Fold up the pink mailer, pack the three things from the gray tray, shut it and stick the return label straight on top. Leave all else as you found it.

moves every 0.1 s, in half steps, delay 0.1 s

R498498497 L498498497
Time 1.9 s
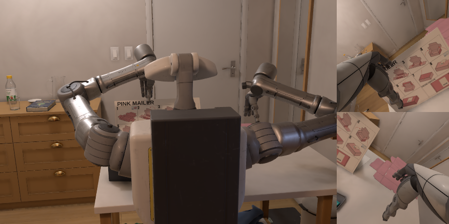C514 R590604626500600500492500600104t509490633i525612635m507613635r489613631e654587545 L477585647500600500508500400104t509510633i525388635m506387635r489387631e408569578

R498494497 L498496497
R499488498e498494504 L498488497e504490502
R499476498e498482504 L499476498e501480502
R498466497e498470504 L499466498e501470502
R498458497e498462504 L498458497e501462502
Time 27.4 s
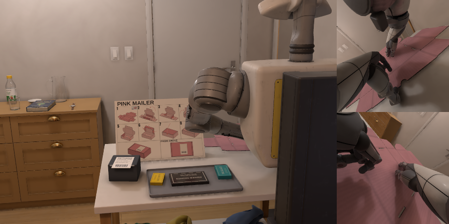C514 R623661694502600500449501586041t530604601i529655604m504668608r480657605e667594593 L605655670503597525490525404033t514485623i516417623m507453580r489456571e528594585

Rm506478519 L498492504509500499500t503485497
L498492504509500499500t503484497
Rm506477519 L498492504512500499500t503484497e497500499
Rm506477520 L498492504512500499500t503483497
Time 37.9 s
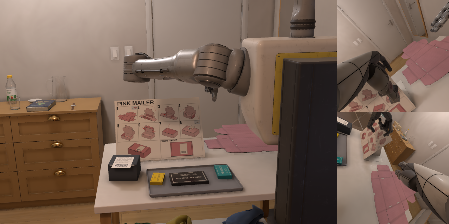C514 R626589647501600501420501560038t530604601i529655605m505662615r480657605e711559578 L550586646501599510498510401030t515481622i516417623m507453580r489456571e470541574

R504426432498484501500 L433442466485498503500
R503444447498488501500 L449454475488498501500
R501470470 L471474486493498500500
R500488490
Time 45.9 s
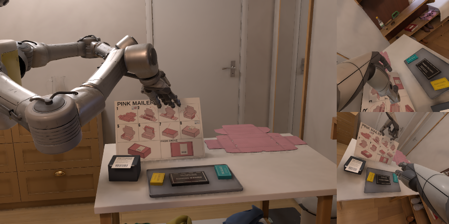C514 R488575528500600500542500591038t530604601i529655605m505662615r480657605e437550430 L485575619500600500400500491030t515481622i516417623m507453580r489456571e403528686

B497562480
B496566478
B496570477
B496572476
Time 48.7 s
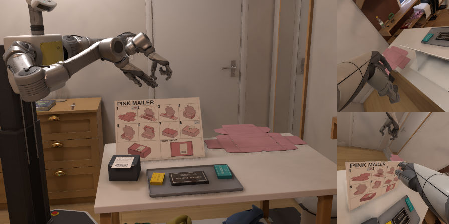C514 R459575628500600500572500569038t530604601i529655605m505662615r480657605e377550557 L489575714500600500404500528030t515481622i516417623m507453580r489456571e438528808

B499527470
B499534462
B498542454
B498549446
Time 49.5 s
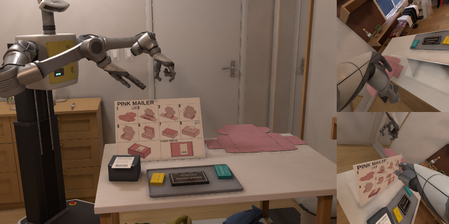C514 R443575628500600500588500548038t530604601i529655605m505662615r480657605e348550578 L495575703500600500415500552030t515481622i516417623m507453580r489456571e467528808

B500572420
B500574418
B500575417
B499575417
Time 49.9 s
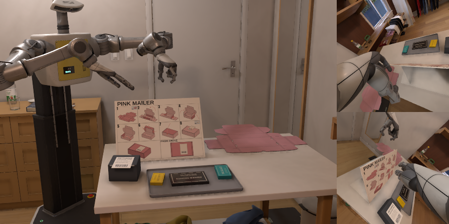C514 R430575632501600500596500527038t530604601i529655605m505662615r480657605e326550605 L497575693500600500429500570030t515481622i516417623m507453580r489456571e493528801

B500575417
B500574418
B500572421
B499568425
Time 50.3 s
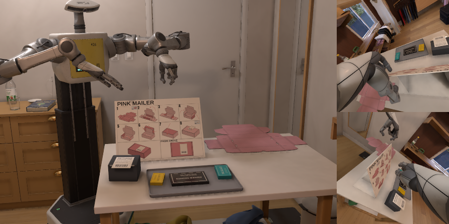C514 R417575639500600500600500503038t530604601i529655605m505662615r480657605e310550637 L497575682500600500447500585030t515481622i516417623m507453580r489456571e519528788

B499563429
B499558434
B499553441
B498547448
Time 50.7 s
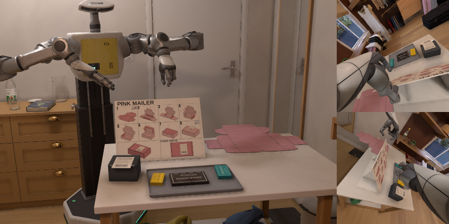C514 R408575647500600500599500483038t530604601i529655605m505662615r480657605e302550667 L495575674500600500465500594030t515481622i516417623m507453580r489456571e538528772

B498540456
B499532465
B499525473
B499516482
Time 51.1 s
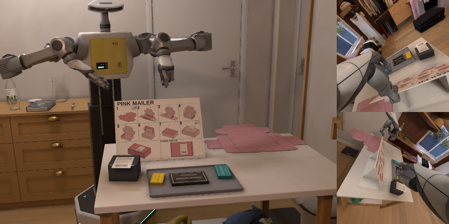C514 R404575652500600500596500472038t530604601i529655605m505662615r480657605e300550687 L494575669500600500477500597030t515481622i516417623m507453580r489456571e548528760

B499508491
B500504497
B500506499
B500512498
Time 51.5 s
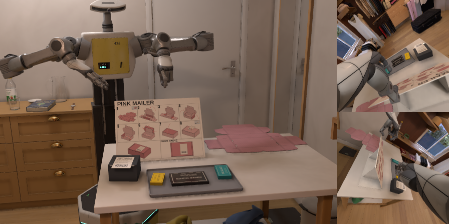C514 R403575653500600500595499469038t530604601i529655605m505662615r480657605e301550692 L493575668500600500479500598030t515481622i516417623m507453580r489456571e551528757

B499519497
B499526496
B499532495
B500537493
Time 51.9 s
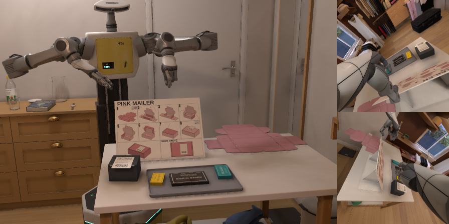C514 R409575656500600500595500468038t530604601i529655605m505662615r480657605e307550695 L499575669500600500480500598030t515481622i516417623m507453580r489456571e557528758

B499543492
B499548491
B499553491
B499557490
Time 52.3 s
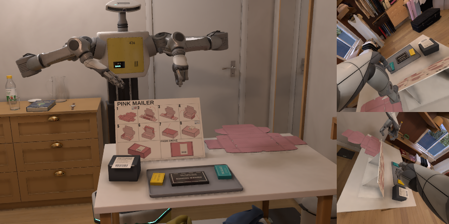C514 R423575661500600500594500466038t530604601i529655605m505662615r480657605e320550703 L513575673500600500482500598030t515481622i516417623m507453580r489456571e572528760

B499562489
B499565489
B499569488
B498571488
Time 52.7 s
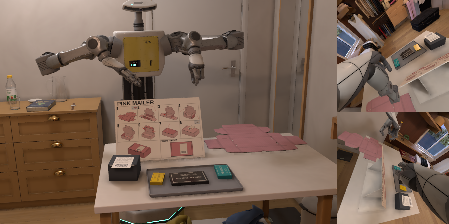C514 R443575669500600500593500463038t530604601i529655605m505662615r480657605e341550713 L534575678500600500485500599030t515481622i516417623m507453580r489456571e595528763

B498573487
B499575487
B499577486
B499578486
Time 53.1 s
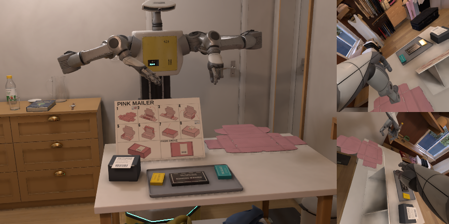C514 R467575677500600500592500460038t530604601i529655605m505662615r480657605e366550725 L558575682500600500489500599030t515481622i516417623m507453580r489456571e621528765

B499578486
B499578487
B498577487
B498576487
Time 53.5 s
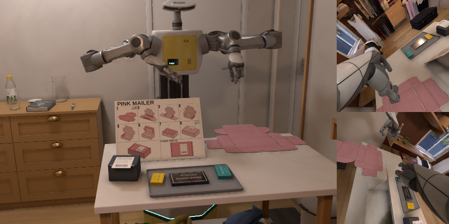C514 R493575684500600500590500456038t530604601i529655605m505662615r480657605e394550736 L584575686500600500493500600030t515481622i516417623m507453580r489456571e650528766

B499574487
B499572487
B499568488
B499565489
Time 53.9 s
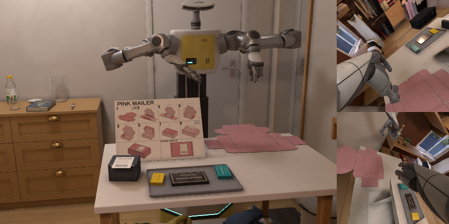C514 R517575691500600500588500453038t530604601i529655605m505662615r480657605e420550746 L608575689500600500497500600030t515481622i516417623m507453580r489456571e678528767

B499561490
B499557490
B499553490
B499548491
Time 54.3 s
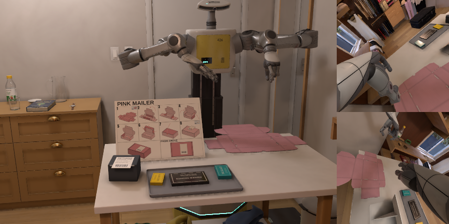C514 R537575695500600500587500450038t530604601i529655605m505662615r480657605e442550753 L628575690500600500500500600030t515481622i516417623m507453580r489456571e700528766

B499543493
B499536494
B499531494
B499525495
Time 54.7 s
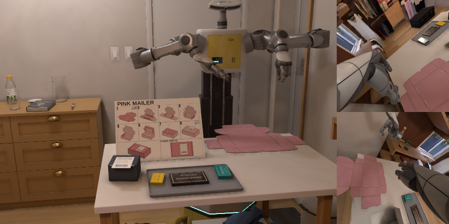C514 R552575698500600500586500448038t530604601i529655605m505662615r480657605e461550759 L643575691500600500502500600030t515481622i516417623m507453580r489456571e719528765

B499519497
B500513498
B500507499
hold
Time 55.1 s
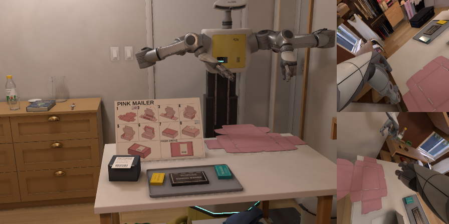C514 R557575699500600500585500448038t530604601i529655605m505662615r480657605e466550760 L647575691500600500503500600030t515481622i516417623m507453580r489456571e724528765

hold
hold
hold
hold
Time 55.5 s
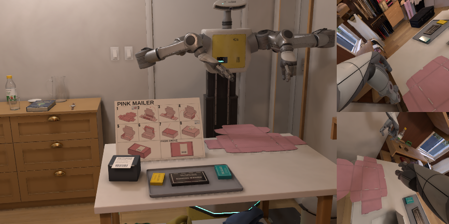C514 R556575698500600500585500448038t530604601i529655605m505662615r480657605e466550760 L647575691500600500503500600030t515481622i516417623m507453580r489456571e725528765

hold
Rt499496505i500497504
Rt493471524i499487514m500497502r501496504
Rt486435535i498477521m501480513r504488512
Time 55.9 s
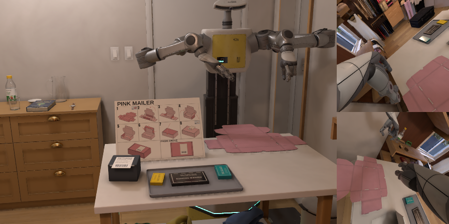C514 R556575698500600500585500448043t528597609i529651610m505661616r481656606e466550760 L647575691500600500503500600030t515481622i516417623m507453580r489456571e725528765

Rt482402526i497468522m502464518r506472521
Rt485414509i497470517m502462514r506465520
Rm501476506r504476512
Rt497477496m500486502r502485505
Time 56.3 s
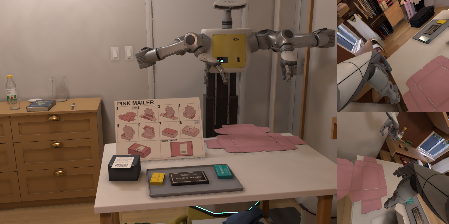C514 R556575698500600500585500448104t510497635i525615634m507620635r488621629e466550760 L647575691500600500503500600030t515481622i516417623m507453580r489456571e725528765

Rr501493502
hold
R509514503500496500500 L501506509498506501500
R522536504500490500500 L504520519497514502500
